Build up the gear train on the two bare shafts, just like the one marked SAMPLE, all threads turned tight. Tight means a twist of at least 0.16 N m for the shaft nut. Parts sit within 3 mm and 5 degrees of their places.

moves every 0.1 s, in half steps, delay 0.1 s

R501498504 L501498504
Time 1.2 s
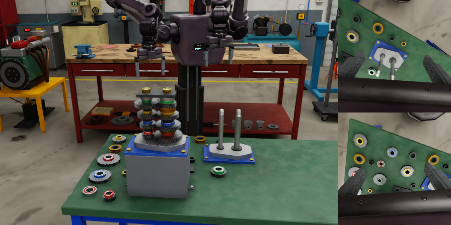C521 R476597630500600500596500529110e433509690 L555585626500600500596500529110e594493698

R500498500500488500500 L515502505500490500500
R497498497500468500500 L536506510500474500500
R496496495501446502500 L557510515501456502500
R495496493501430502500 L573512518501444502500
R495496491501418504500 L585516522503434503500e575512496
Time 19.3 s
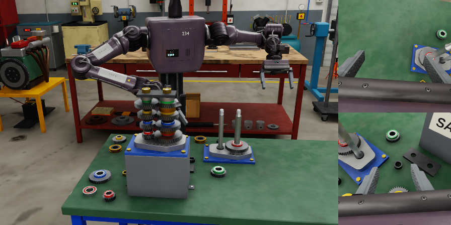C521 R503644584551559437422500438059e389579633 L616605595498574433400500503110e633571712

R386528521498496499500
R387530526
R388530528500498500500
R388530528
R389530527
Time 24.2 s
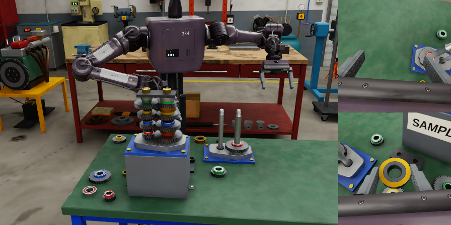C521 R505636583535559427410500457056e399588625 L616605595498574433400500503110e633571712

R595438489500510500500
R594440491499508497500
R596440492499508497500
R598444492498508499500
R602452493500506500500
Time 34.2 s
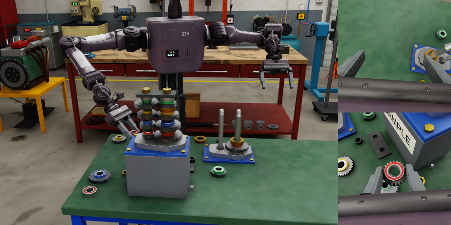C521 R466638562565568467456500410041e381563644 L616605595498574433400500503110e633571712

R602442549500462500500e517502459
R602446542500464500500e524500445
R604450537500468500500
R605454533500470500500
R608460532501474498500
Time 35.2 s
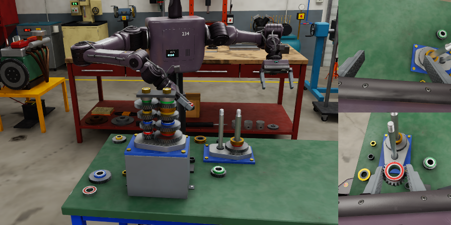C521 R526617579573568506508500400041e408565608 L616605595498574433400500503110e633571712

R612490512498486499500
R609494511499486497500
R592498509501490498500
R568500505500494500500
R535500502498496499500
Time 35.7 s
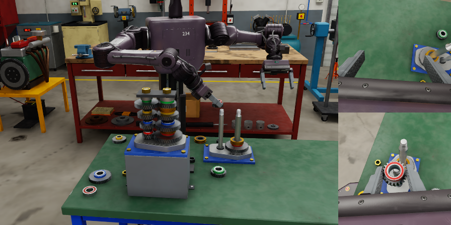C521 R554616581571569514519500402041e433565596 L617605595498574433400500503110e633571712

hold
hold
hold
hold
R499498502
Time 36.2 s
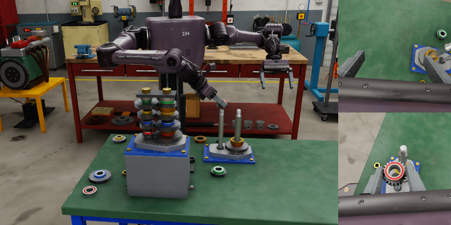C521 R555616581572568514520499402041e434565596 L616605595498574433400500503110e633571712

R499504502
R496514501
R496524501
R496528501
R497538503
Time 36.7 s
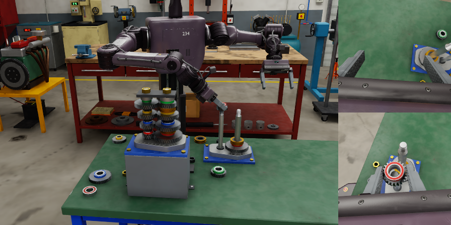C521 R555622580572568514520499402041e434568596 L617605595498574433400500503110e633571712

R497552503
R497566503
R497576501
R499584502
R499584502
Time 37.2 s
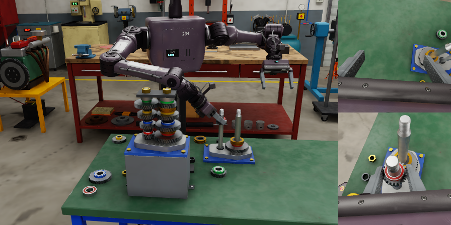C521 R555641581572568514520500402041e436576598 L617605595498574433400500503110e633571712

R497584501
R497584501
R497574501
R497556501
R497536501
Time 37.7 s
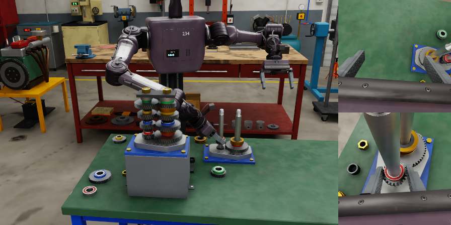C521 R555662581572568514520499402041e441586600 L617605595498574433400500503110e633571712

R497518501
R497508501500500500513
hold
R497500501
hold
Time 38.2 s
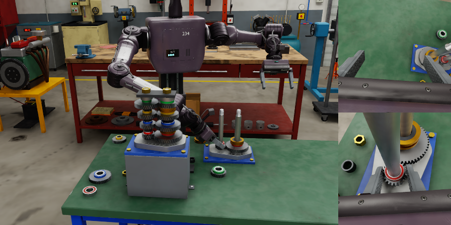C521 R555665580572568514520500402050e442587600 L617605595498574433400500503110e633571712

hold
hold
R491492501500508500500
R481478500500520500500
R471470505500534500500
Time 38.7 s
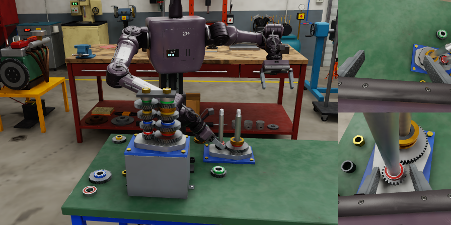C521 R554664580572568509513500401054e438587601 L617605595498574433400500503110e633571712

R466466511500546500500
R471470522500552500500
R482478532499554497500
R498492548499552497497
R511500559500552500500
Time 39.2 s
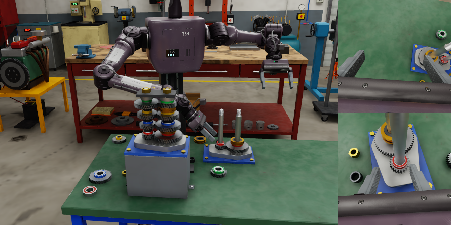C521 R548657587569568475466500406054e425593608 L616605595498574433400500503110e633571712

R526508571500546500500
R537516581500534500500
R539518577499518502500
R534516567497508501500
R523510544498502499500
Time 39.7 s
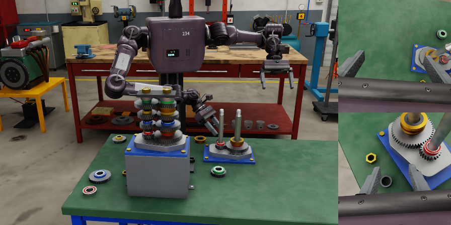C521 R558661607559568457442500419051e439604611 L617605595498574433400500503110e633571712

R508504520
hold
hold
hold
hold
hold
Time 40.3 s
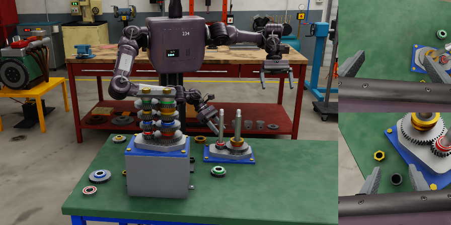C521 R559662609560568457442500418051e441604611 L617605595498574433400500503110e633571712

R497498501
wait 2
R496526501
R496554501
R497556503
R499544504500500500460
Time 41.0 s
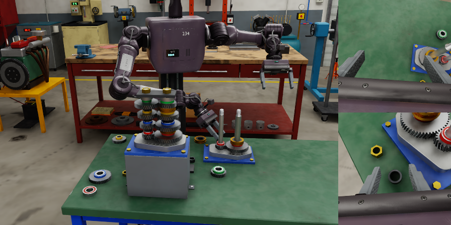C521 R559671609560568457442500418051e442605611 L617605595498574433400500503110e633571712

R497528501500500500460
R497514501500500500460
R497504501500500500460
R497500503500500500467
R497498501
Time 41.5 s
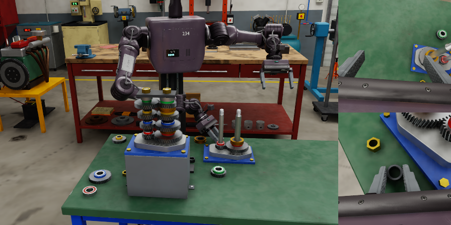C521 R559675609559568457442499418029e444606612 L617605595498574433400500503110e633571712

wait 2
R497494501501498498500 L493494502500502500500
R497470503501486498500 L472476501498516499500
R494438504500472500500 L445454500498530499500
R493410502500458500500 L422432500498542499500
R491392501500448500500 L405418505497550501500
